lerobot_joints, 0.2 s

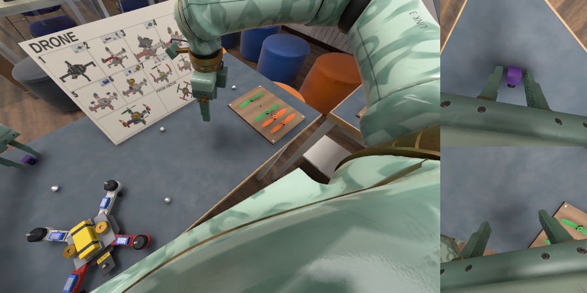R joints 111 41 -96 116 132 -107 58, 440 -157 125, 0 0 -100, 77 -64 0, 81. L joints 73 40 -47 60 103 -124 -89, 604 403 23, 0 0 -100, 62 -79 0, 37. Torso joints 277. Base. Head -29 60. Camera 150 -31 435, 44 -24 -87, -48 -88 0
{"right_j1.pos": 110.8, "right_j2.pos": 41.1, "right_j3.pos": -95.7, "right_j4.pos": 115.7, "right_j5.pos": 131.8, "right_j6.pos": -106.7, "right_j7.pos": 57.6, "right_grip.pos": 74, "left_j1.pos": 73.1, "left_j2.pos": 39.7, "left_j3.pos": -47.2, "left_j4.pos": 59.6, "left_j5.pos": 102.6, "left_j6.pos": -123.7, "left_j7.pos": -89.4, "left_grip.pos": 34, "t1.pos": 277.3, "forward.pos": 0.0, "left.pos": 0.0, "turn_left.pos": 0.0, "pan.pos": -28.5, "tilt.pos": 60.2}

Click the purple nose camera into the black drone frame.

{"right_j1.pos": 110.8, "right_j2.pos": 41.2, "right_j3.pos": -95.7, "right_j4.pos": 115.7, "right_j5.pos": 131.8, "right_j6.pos": -106.7, "right_j7.pos": 57.6, "right_grip.pos": 74, "left_j1.pos": 73.0, "left_j2.pos": 39.8, "left_j3.pos": -47.2, "left_j4.pos": 59.9, "left_j5.pos": 102.6, "left_j6.pos": -123.7, "left_j7.pos": -89.2, "left_grip.pos": 34, "t1.pos": 277.4, "forward.pos": 0.1, "left.pos": 0.0, "turn_left.pos": 0.0, "pan.pos": -28.4, "tilt.pos": 60.1}
